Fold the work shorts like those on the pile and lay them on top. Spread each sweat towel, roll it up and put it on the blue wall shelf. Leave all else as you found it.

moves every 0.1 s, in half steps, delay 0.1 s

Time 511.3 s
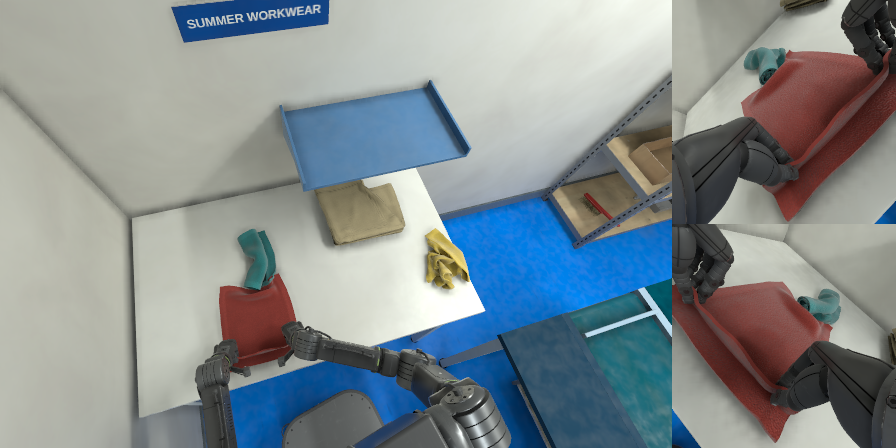C562 R477796296496597478452517586000t511529606i515541605m502540606r490539602l476541592e564743270 L436796285507598483513482402000t513471606i516459605m504458606r490462603l476460592e455746198

R495502512502502502500t502488499i502521502m500521501r499524501l499523501 L499502512t500512499i502480501m499482500r498477501l498476502
R497502510t501482499i500525501m500522500r500524501l501524500 L501502512504500502500t500518499i501477501m500480500r500474500l501476500
R497502508504500502500t501481499i500522499m501514499r501515499 L501502510t499520499i501480499m500485499r501482499
R497502508t500490499m501510499r501509498l501508499 L501502508t500511499i500489498m500489499
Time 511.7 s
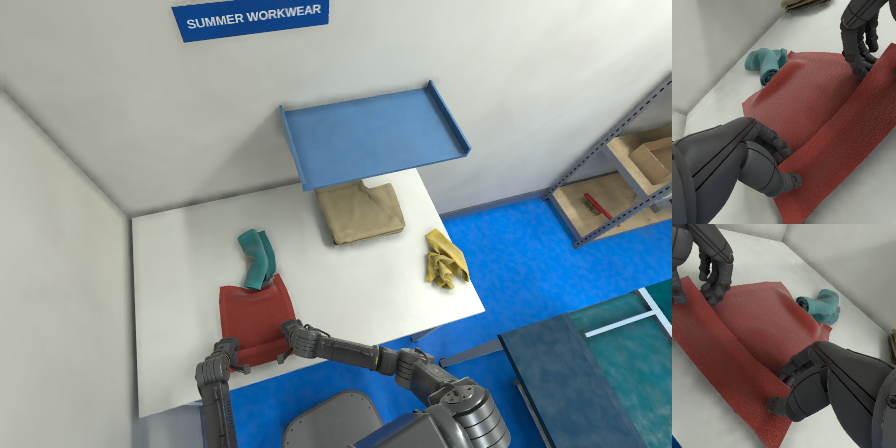C562 R476797299495598479453516587035t513514605i517563606m503562605r489563603l476565593e563743270 L435796287507599485513484402035t513486605i517437606m503438605r489435603l476435593e455746199

R496502506504500502500l501505499 L501502508504500500500t500504500i500495499m500494500l501495499
R497500508t500499500l501503499 L499500508i500498500e488496505
R497500508502500502500r500501500 L499500508504500500500e482496503
R497500508502500502500 L499500508t500499500e480494501
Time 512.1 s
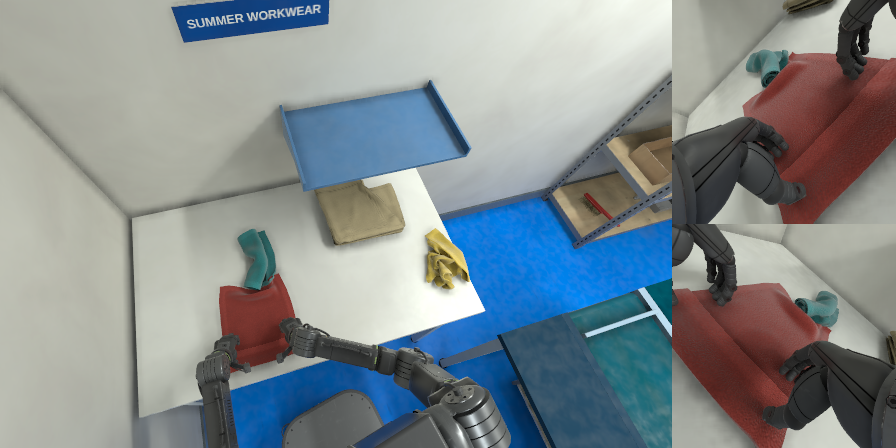C562 R475797300494598481453514587044t513511604i517568606m503567605r490568602l477570592e563743270 L435797289507599487513486402045t513490605i517432605m503432605r489432603l477430592e453745200

R496502506504500502500 L501502508504500502500e486496503
R496502506 L501502508
R498502506504500502500i500499500 L501500508
R499500508 L501500508504500500500
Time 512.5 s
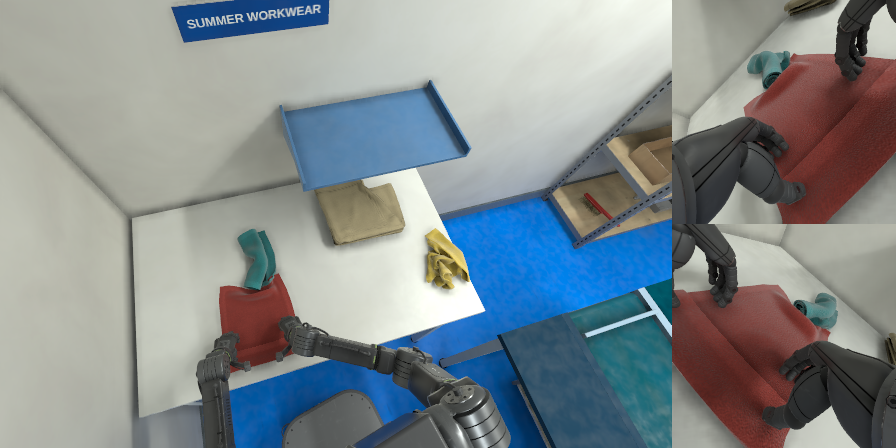C562 R474798301494598483452512587045t513511604i517568606m503567605r490568602l477570592e562743271 L435797290506599488513487402044t513489605i517432605m503432605r489432603l477430592e452745200

R498500506502500502500 L500500506
R500500504502500502500 L500500504
hold
hold
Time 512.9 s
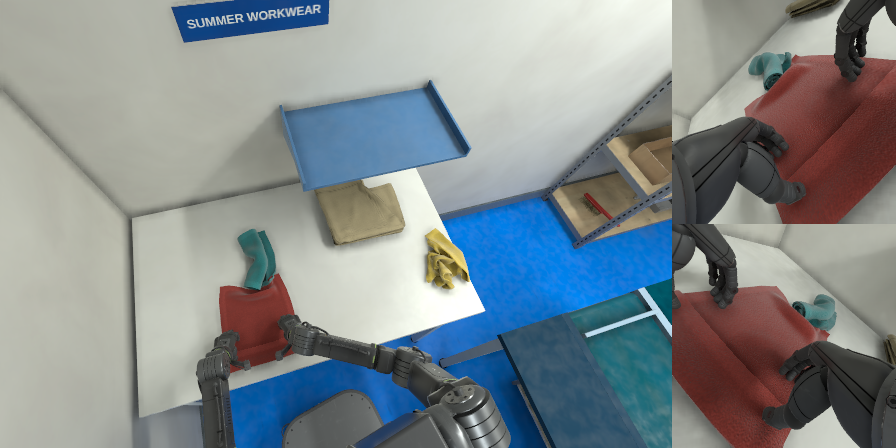C562 R474798303493598484452511587044t513511604i517567606m503567605r490568602l477570592e562743271 L435797291507599490513489402044t513489605i517432605m503432605r489432603l477430592e452745201

hold
R502492494502504498500t500501500m500499500r500499500l500499500 L502492494502498502500t500499500i500501500m500501500r500501500l500501500
R503486488504510496500 L501484488
R506484475504512496500 L504484474
R511486463504510498500 L507488459502498500500
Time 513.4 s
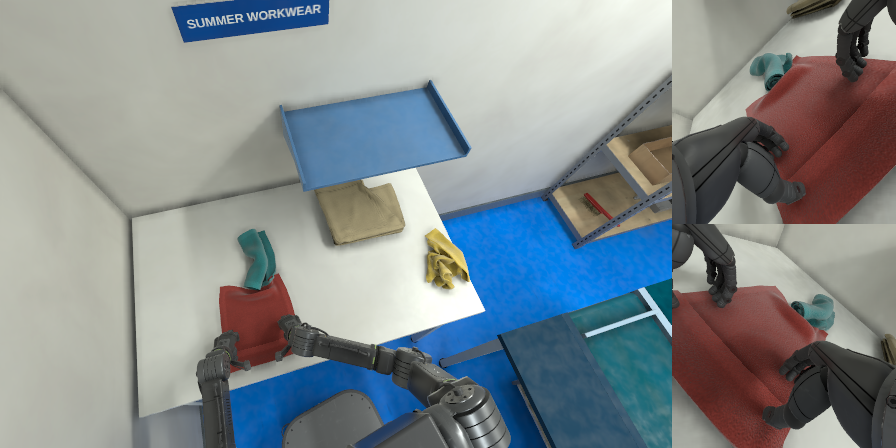C562 R474797302494599485455510589043t513511604i517567606m503567605r490567602l477569592e561743269 L435796290506599490514490402043t513488605i517433605m503433605r489433603l477431592e452745199

R515492455504506500500 L511492451
R518496449 L512496447504498500500
R520498448504500502500 L514498447504500502500
R520500448506500502500e526508476 L514500449506500502500
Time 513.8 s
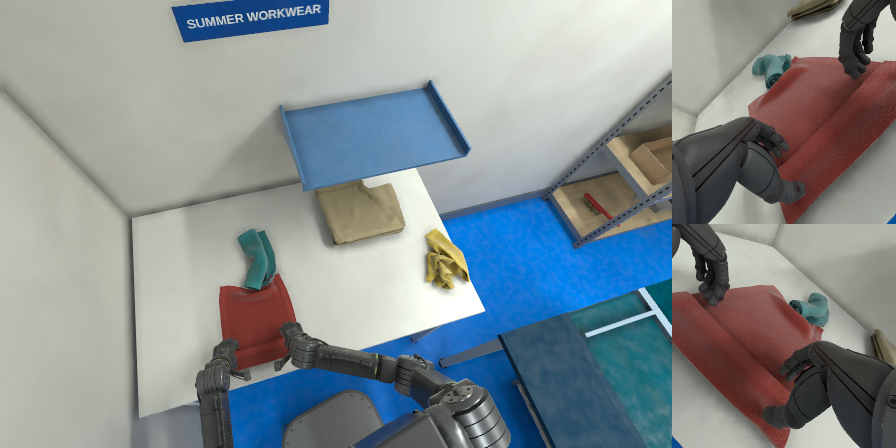C562 R476795294493599487458509590043t513511604i517567606m503567605r490567602l477569592e565745264 L436795283506599492515491402043t513488605i517433605m503433605r489433603l477431592e453745190

R517510459514500505500 L513510457514500503500
R512518471521500509500 L510520469522500502500
R507526481521500511500 L507526481522500502500
R503526490517500509500 L503524490518500503500
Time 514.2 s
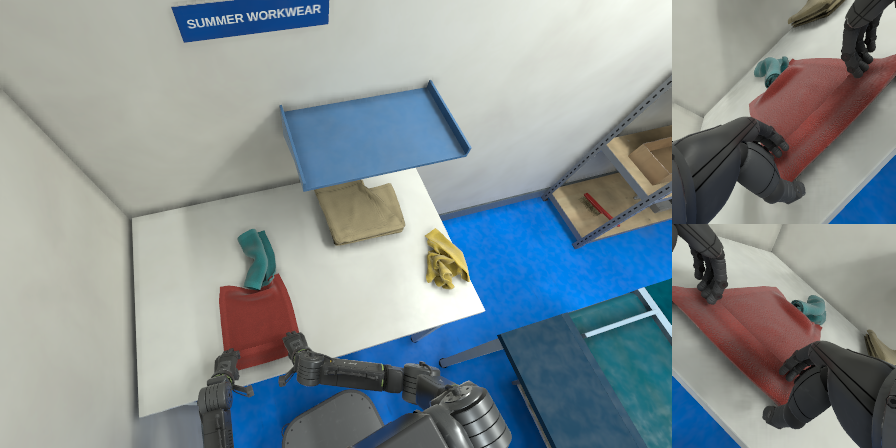C562 R478797288490599496458500591043t513511604i517567606m503567605r490567602l477569592e569746260 L438797277505600501515500401043t513488605i517433605m503433605r489433603l477431592e456745181

R502518494510500505500 L502518494
L500510498506500502500
R502504498
hold
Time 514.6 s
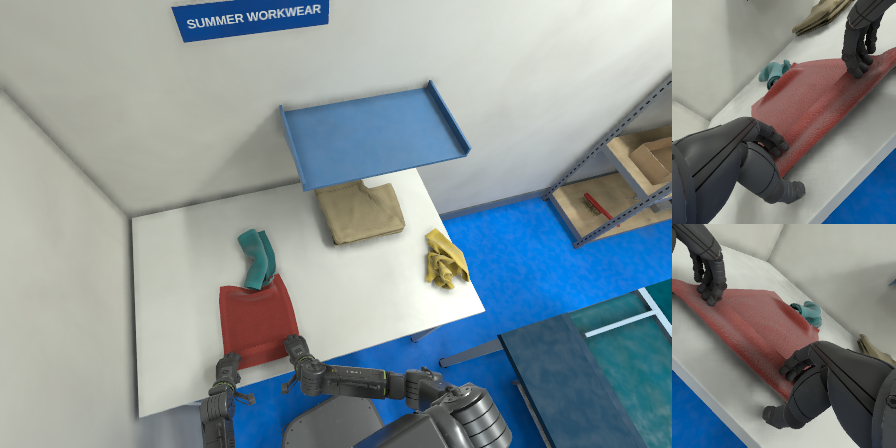C562 R479800288487599502458493591043t513511604i517567606m503566605r490567602l477569592e569746258 L438800276504600507515506401043t513488605i517433605m503433605r489433603l477431592e456745179

Ri500499499 L502500498
hold
R500502502t500505501i500495500m500496501r500495500l500495500 L500500502t500495500i500505500m500505500r500505500l500504500
R498502506t500505500 L501500508
R497502508t500505500m500495500r500495500l500495500 L501498510t500495500i500505500m500505500r500506500l500504500
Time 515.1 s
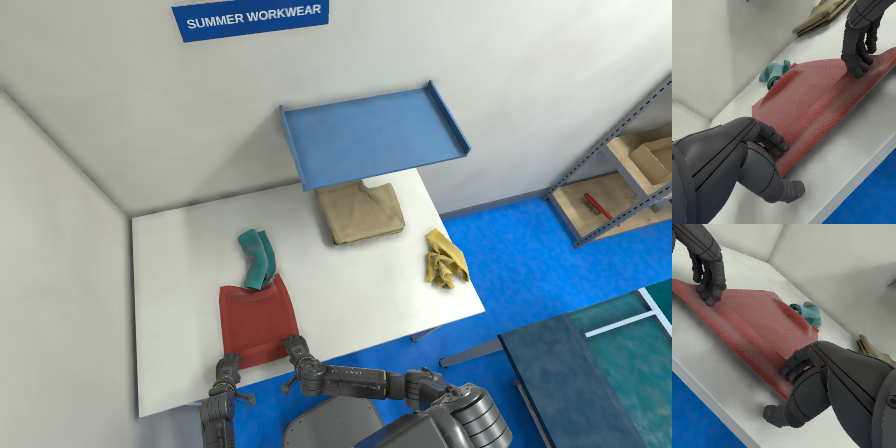C562 R478800288487599502458493591037t513515605i517564605m503564605r490564602l477565592e569746259 L438800276504600507515507401036t513485605i518436605m503436605r489436603l477434592e456745179

R499502508t500505500i500495500m500495500r500495500l500495500 L501498510t500496500i500505500m500505500r500506500l500504500
R498502506i500495500m500495500r500495500l500495500 L501498508t500496500i500505500m500505500r500506500l500504500
R498502506t500504500i500495500m500496500r500496500l500495500 L501498508t500496500i500505500m500505500r500506500l500504500
R498502506t500504500i500495500m500496500r500495500l500495500 L501498508t500495500i500505500m500505500r500506500l500505500
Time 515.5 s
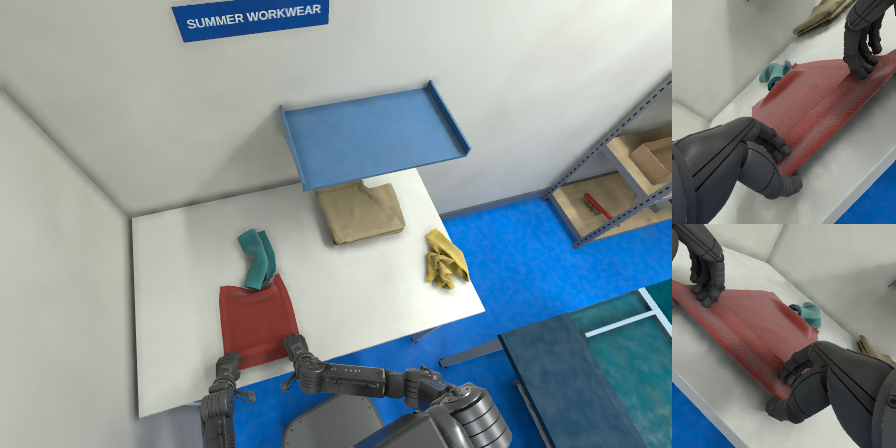C562 R478800290487599502458493591026t513519605i517559605m504558605r490559602l477559592e568746259 L437799278504600507515507401025t513480605i517442605m503443605r489443603l476439592e456745181

R498502506t500505500i500495500m500496501r500496500l500495500 L500498506t500495500i500505500m500505500r500506499l500505500
R498500506t500505500i500495500m500496501r500496500l500495500 L500500506t500495500i500505500m500505500r500506499l501505500
R498500506t500505500i500494500m500496501r500496500l500495500 L500500506t500495500i500506500m500505500r500506500l501506500
R498502506t499505500i500494500m500495500r500496500l500495500 L500498506t500495500i500506500m500505500r500505500l500506500
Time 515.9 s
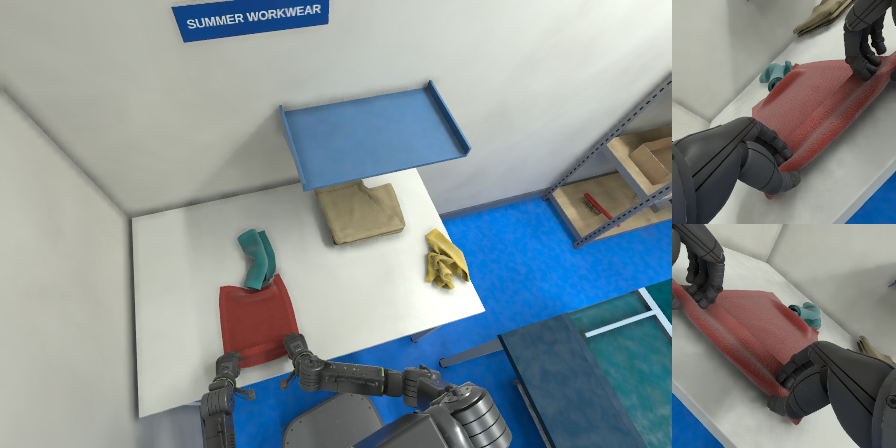C562 R477799291487599502458493591017t513524605i517553606m504553605r490554602l477553592e568746260 L437799279504600507515507401015t513476605i517448606m503448605r489450602l477445592e456745182

R498502506t499506500i500494500m500495500r500496500l500495500 L500498506t499494499i500506499m500505500r500505500l500505500
Rt499506499i500493499m500495500r500496500l500495500 L500498506t500494499i500507499m500505500r500506500l500506500
R500502502t500507499i500493499m500495500r500496500l500495500 Lt500494500i500506500m500505500r500505500l500506500
Rt500507499i500493499m500495500r500496500l500495500 Li500506500m500505500r500506500l500506500
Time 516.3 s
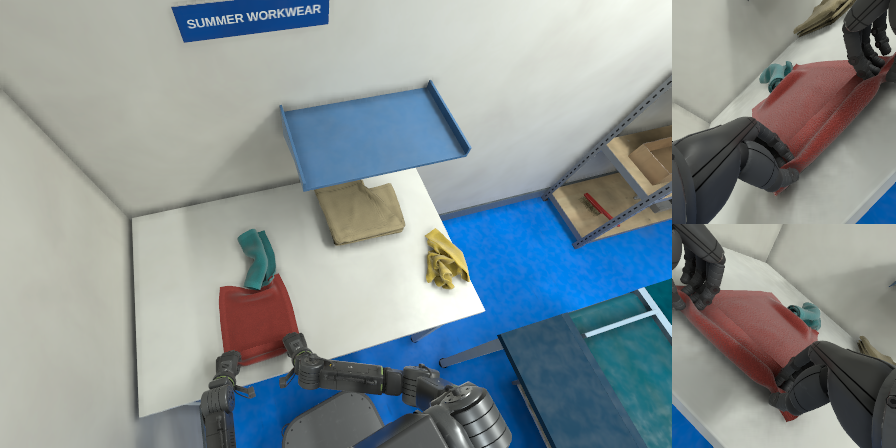C562 R477799292487599502458493591008t513527605i518547606m504548605r490549602l476547592e567746260 L437799280504600507515507401007t513473605i518453606m503454606r489457603l477453592e456745183

Ri500493499m500495500r500496500l501494500 Lt499498499i500508498m500506499r500505499l500506500
Rt500503499i500493499m500494500r500495500l501495500 Li500508497m500507499l500506500
Rt500508498i500496499m500498499r500493500 Lt499493498i500504499m501503499
Rt501515496i499493497m500497498r500493500 Lt500485497i499505499m501501499
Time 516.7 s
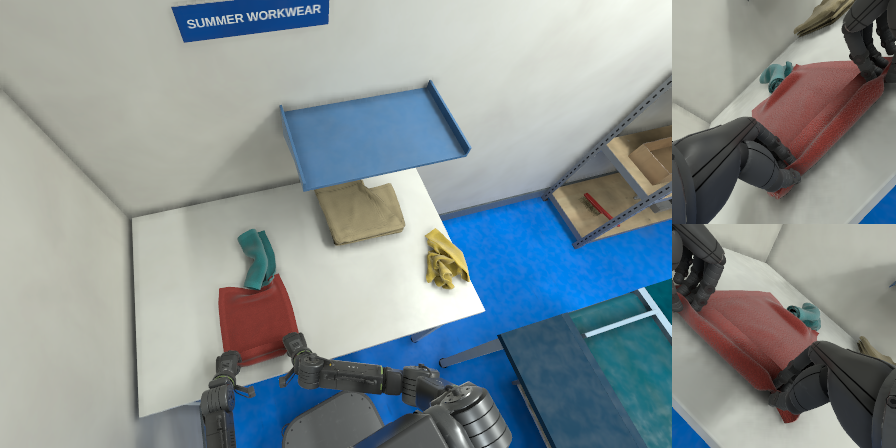C562 R477799292487599502458493591006t513526606i518544606m503545606r489543602l477540592e567746261 L437799281504600507515507401005t514476606i518457606m503458606r489461602l476460592e456745183

Rt501522493i499491496m500496497 Lt500479494i499508497m501502498
Rt502523492i499490496m500495498 Lt501477492i499510496m500504497
hold
R504502500 L500500500
R502496502496502498500t502523492 L500494502496500498500
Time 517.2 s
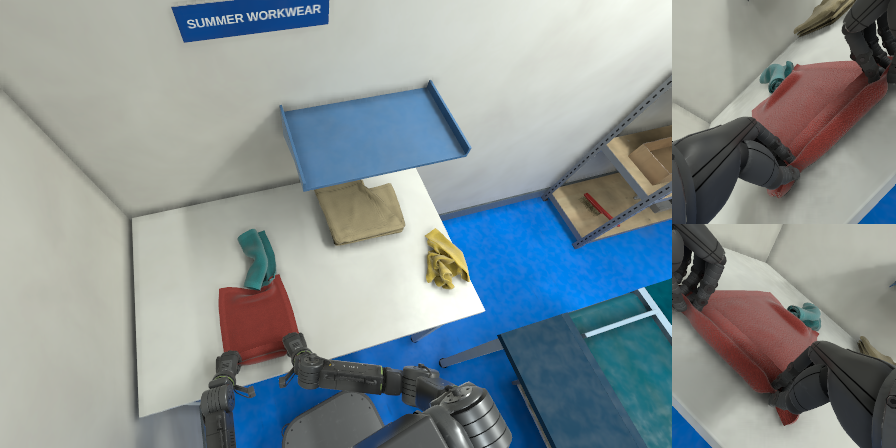C562 R476799292487599502458493591004t513526606i519542605m503544605r489540603l477540592e567746261 L437799281504600507515507401003t514472606i518456606m503457605r489461602l476461592e456745183

R502488504492502497500 L498486504490498499500t500479493
R499478510483504493500 L497476510484498497500
R497470518477506490500 L497468516478496496500
R494466525473506492500 L496464524473498494500
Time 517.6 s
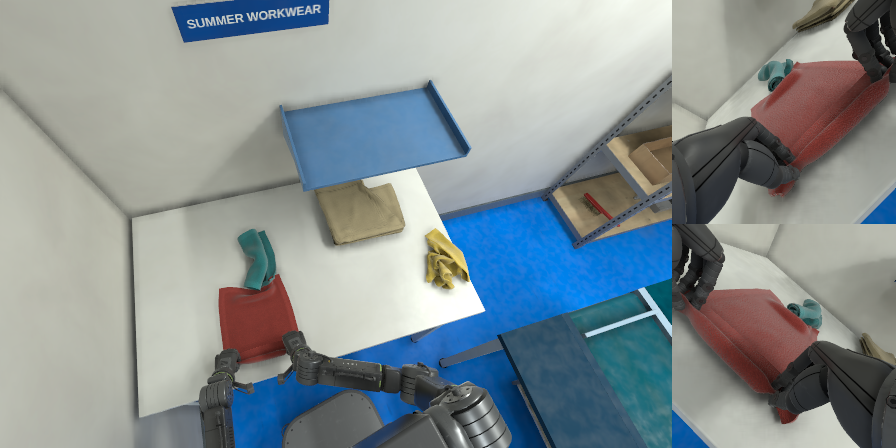C562 R476797293490599495460501592004t513526606i519542605m503543605r489540603l477540592e565746262 L437796282505600499516499401003t514472606i519456606m503457605r489461602l476461592e454745187

R494468529470504494500t502524492 L494468530471498494500
R490474535470502496500e475484544 L490474535471498492500
R491482539470500496500m501496498e476478556 L489480539471498492500
R489490541476500498500i498491496e479474564 L489488541475500492500
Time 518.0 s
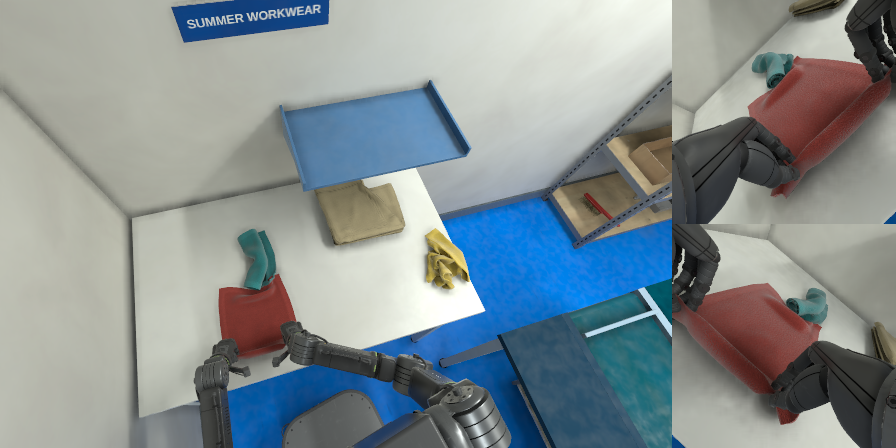C562 R475792298494597478462518591003t512526606i519541605m503543605r489540603l477540592e561743269 L435792287510598483517482403003t514472606i518456606m503457605r489461602l476461592e451745199

R489498541480500499500e481470564 L489496541482500495500
R491508539486502499500m500496499e482472555 L491508537488500497500
R492516535e483478539 L492516533
R496518526 L494520523e484488533
